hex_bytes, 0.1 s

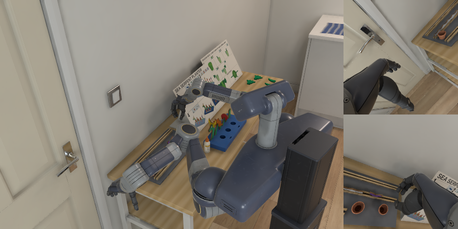R -13 945 1420, -5 100 -5, -69 0 73, 22, tips 15 29 124, 24 65 126, 6 66 125, -10 40 66, -22 39 60. L -223 940 852, 0 100 0, 69 0 -72, 96, tips 15 12 123, 21 -106 124, 4 -106 125, -13 -107 122, -28 -104 102. Base. Camera 1891, -3 55 84, 100 5 0

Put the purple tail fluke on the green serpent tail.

87E8339038007D275CC53800800800800800800800800800800800800800800800800800800800800800000800800800800800800800800800800800800800800800800800800
